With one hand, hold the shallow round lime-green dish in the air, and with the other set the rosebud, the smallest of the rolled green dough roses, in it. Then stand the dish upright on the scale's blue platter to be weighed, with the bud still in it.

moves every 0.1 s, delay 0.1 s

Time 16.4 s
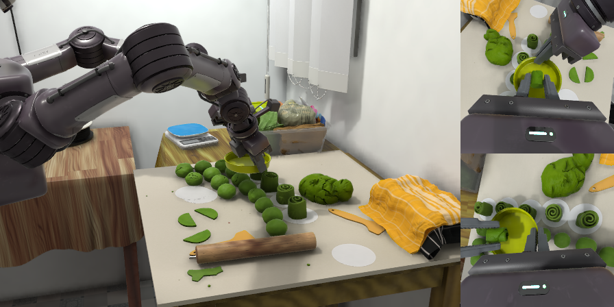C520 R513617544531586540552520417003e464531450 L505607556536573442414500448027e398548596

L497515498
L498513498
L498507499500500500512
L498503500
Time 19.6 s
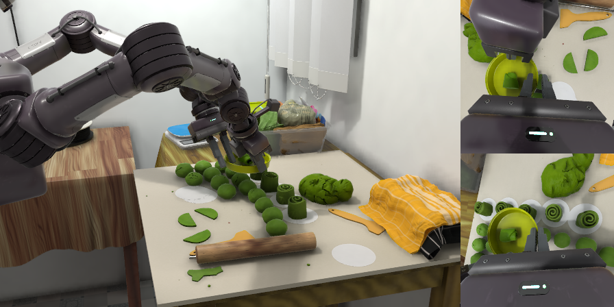C520 R513617544531586540552520417003e464531450 L493615547538584462412519456018e394537597

hold
hold
R499499500
hold
hold
R499499500500500500515
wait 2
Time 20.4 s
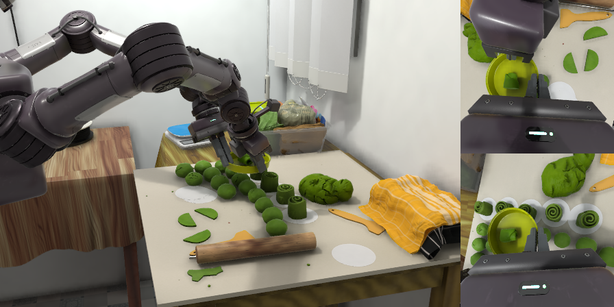C520 R513617544531586540553520417003e464531450 L493615547538584462412519456003e394537597

hold
hold
hold
R498497499
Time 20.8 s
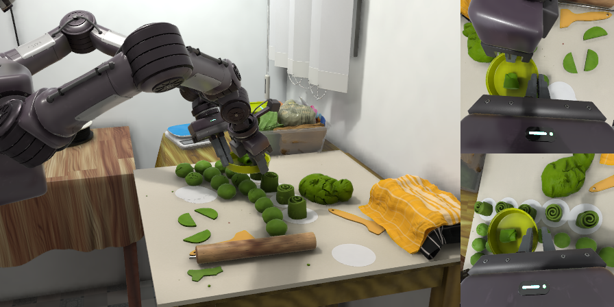C520 R513617544531586540553520417018e464531450 L493615547538584462412519456003e394537597

R496493497
R493486493
R490477489
R487475482500500500537 L498499502500499500500
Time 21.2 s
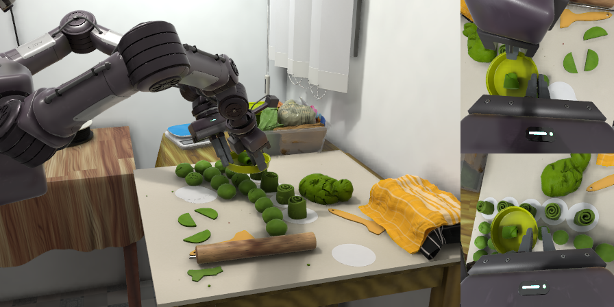C520 R512613542531586540553520417018e463531447 L493616547538584462412519456003e394537597

R482479471 L497499507500497500500
R480486466500501500500 L495499514500495499500
R481490469 L492498522500492499500e490497512
R485494476 L490498533500489500500e485495515
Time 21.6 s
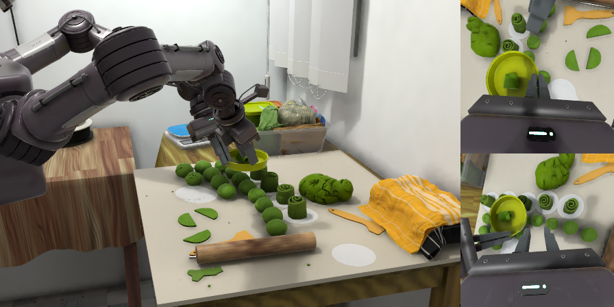C520 R505605529531586541552520417035e457531434 L492615551540584464415520451003e392537599

R490496484 L488498542500486500500
R494499491 L486498548500484500500
L485497550500483500500
L485497549500483500500e479498517
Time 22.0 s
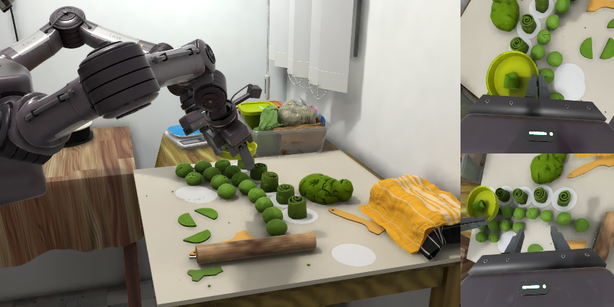C520 R501604523531586540552520417055e454535425 L487615570547584474428520433003e384535607

L485498549500483500500e480497514
L485497549500482500500
L485497549500482500500
L485498550500483500500
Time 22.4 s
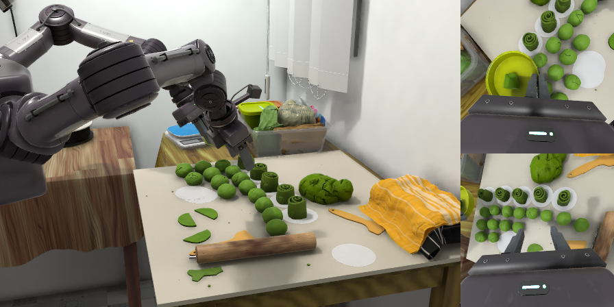C520 R501604523531586540552520417055e454535425 L481614592553584487448519417003e374535615

L485498550501483499500e484501510
L484498550501483499500e485500508
L484497549500483500500e487501507
L484498550500483500500e489503506
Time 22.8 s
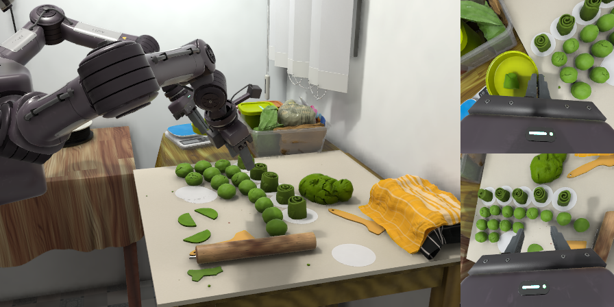C520 R501604523531586540552520417055e454535425 L476613614555584501472520406003e365535620

L484497550500483500500e490503505
L484497550500482500500e491508507
L484497549500482500500e493512508
L483499549501483500500e495509506
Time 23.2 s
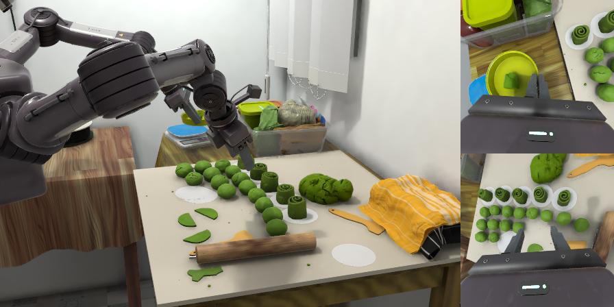C520 R501604523531586540552520417055e454535425 L469612636552584515497519402003e359537624

L484498548501484500500e498505503
L486497543500485499500e500504502
L487498535500487499500e502503501
L490498526501490500500
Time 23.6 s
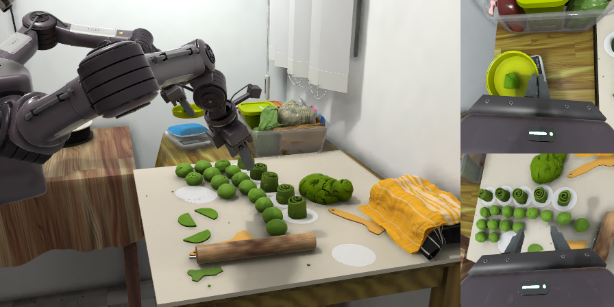C520 R501604523531586540552520417055e454535425 L463612656548584527521519404003e357539626

L493498517501494500500
R499499499 L496499508500497500500
hold
hold
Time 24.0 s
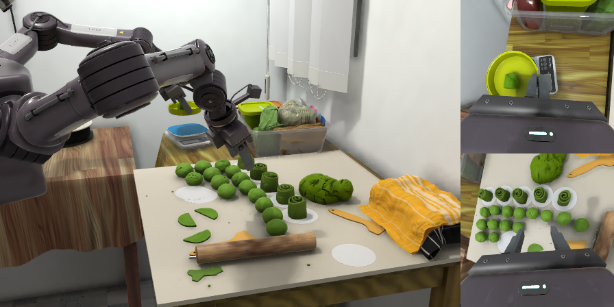C520 R501604523531586540552520417055e454535425 L461612663545583531529520406003e357540626

hold
hold
hold
L500500499
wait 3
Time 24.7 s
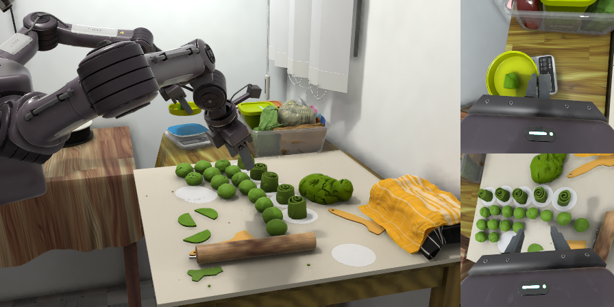C520 R501604523531586540552520417055e454535425 L462612662545583531528520406003e357540626

L499502502
L499507505501500500500
L500516509
L500522512501500500500e507520505
L499525512502500500500e506521505
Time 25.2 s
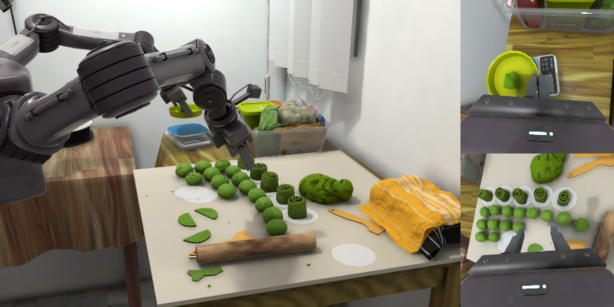C520 R501603523531586540552520417055e454535425 L462616664545583532528520406003e358542626

L499525509e506517503
L500520504e506511501
L499515500e505507500
L499510499
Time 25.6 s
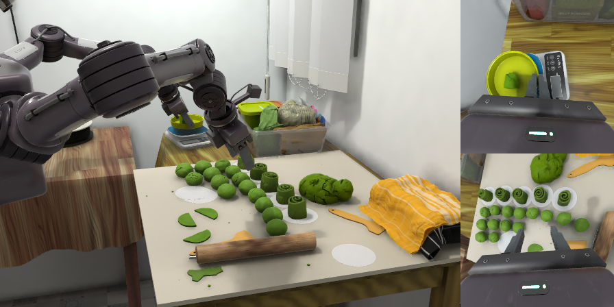C520 R501603523531586540552520417055e454535425 L462626669545583533528522407003e360549628

L499507499500500500515
L499503500
hold
hold
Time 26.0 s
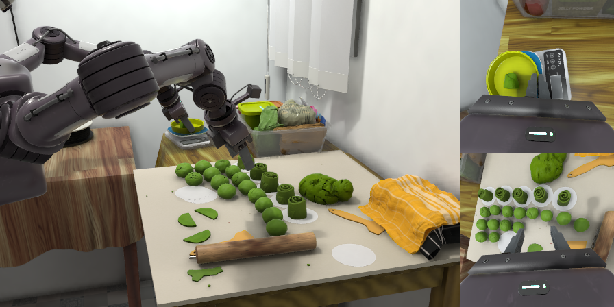C520 R501603523531586540552520417055e454535425 L462630668545583533528522407003e360550628

hold
hold
hold
hold
L497494497
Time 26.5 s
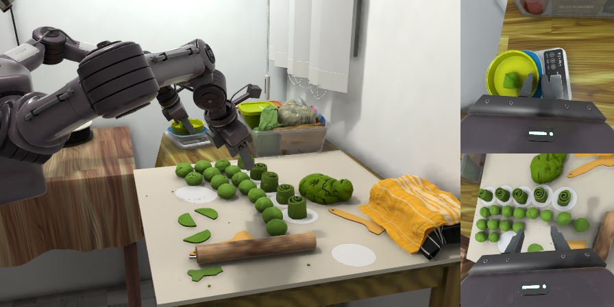C520 R501604523531586540552520417055e454535425 L462630669545583533528522407018e360551628

L493488495
L487478491e485495503
L482470488500500500537e479494504
L481466486
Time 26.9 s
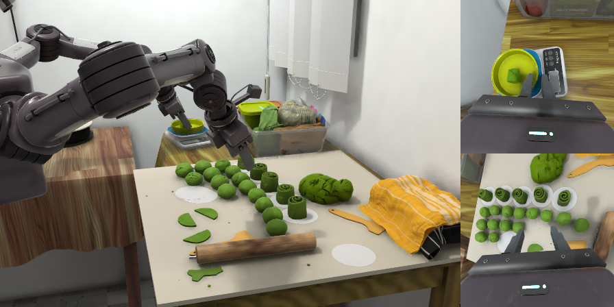C520 R501604523531586540552520417055e454535425 L458623666545583533528522407018e356549629

L482467486
L487475490
L492485494
L496494497
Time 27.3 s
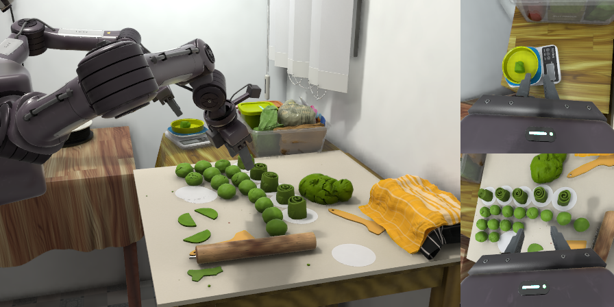C520 R501603523531586540552520417055e454535425 L452611661545583533528522407033e347545630

hold
hold
hold
hold
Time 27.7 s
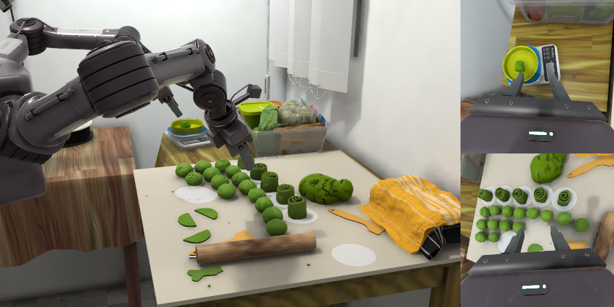C520 R501604523531586540552520417055e454535425 L451611661545583533528522407055e346544630

hold
hold
hold
hold
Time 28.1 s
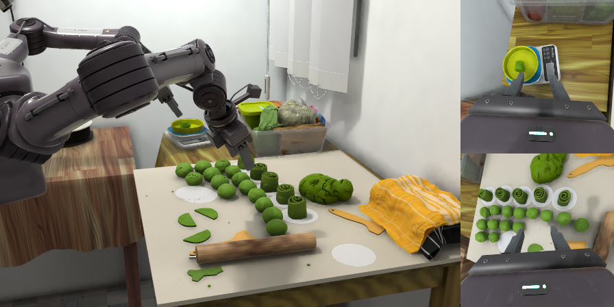C520 R501604523531586540552520417055e454535425 L451611661545583533528522407055e346544630

hold
hold
hold
hold
